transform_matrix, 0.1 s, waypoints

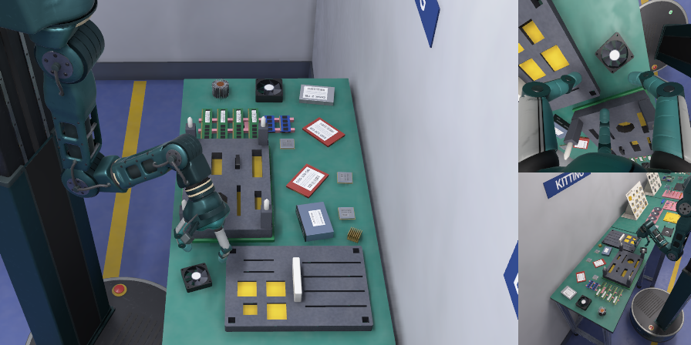R 354 -8 94, 3 2 -100, -85 52 -1, 79, tips 0 -48 152, 42 24 153, -41 24 153. Base. Camera 808 -923 1351, -24 66 -71, 93 36 1
matrix: -0.519 -0.854 0.025 0.354 -0.854 0.520 0.016 -0.008 -0.027 -0.013 -1.000 0.094; gripper: 0.079; thumb: 0.000 -0.048 0.152; index: 0.042 0.024 0.153; middle: -0.041 0.024 0.153
base: 0.000 0.000 0.000

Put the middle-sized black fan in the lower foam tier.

matrix: -0.591 -0.806 0.023 0.354 -0.806 0.591 0.006 -0.029 -0.019 -0.015 -1.000 0.092; thumb: 0.000 -0.049 0.152
base: 0.000 0.000 0.001
